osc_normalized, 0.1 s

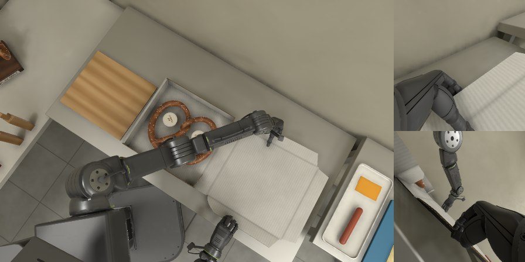R 438 27 48, 60 45 -66, 32 62 72, 0, tips 13 28 103, 17 39 103, 5 40 104, -10 37 101, -24 41 92. L 689 303 23, 13 -48 -87, -72 -64 25, 49, tips 6 15 100, 17 -47 106, 3 -46 105, -11 -46 102, -22 -48 92. Base. Camera 335 149 1153, 4 20 -98, 99 -17 0

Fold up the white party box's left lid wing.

[0.009, 0.004, -0.009, -0.059, 0.095, -0.020, 1.00, 0.000, 0.000, 0.000, 0.000, 0.000, 0.000, 0.000, 0.000, 0.000, 0.000, 0.000, 0.000, 0.000, 0.000, 0.000, 0.003, -0.003, 0.002, 0.062, -0.007, 0.035, 0.14, 0.000, -0.018, 0.006, 0.007, 0.002, -0.003, 0.000, 0.000, 0.000, 0.000, 0.000, 0.000, 0.000, 0.000, 0.000, 0.000, 0.000, 0.000]
